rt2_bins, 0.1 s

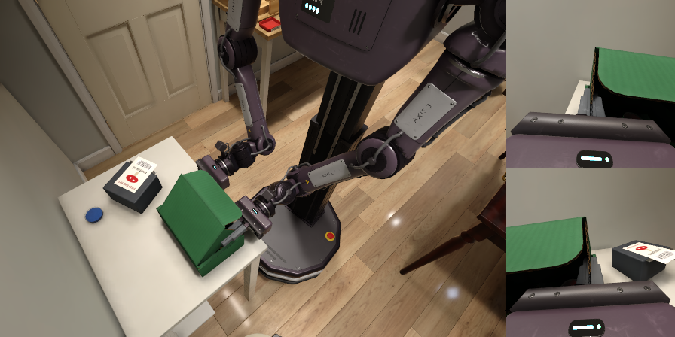R 413 -181 103, 99 -17 -4, -17 -98 -4, 2. L 435 6 102, 99 -10 -4, -10 -99 3, 2. Base. Camera 581 218 801, -43 -37 -83, -68 73 3

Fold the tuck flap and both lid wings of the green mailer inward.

0 128 128 128 128 128 128 255 128 128 128 128 128 128 197 128 128 128
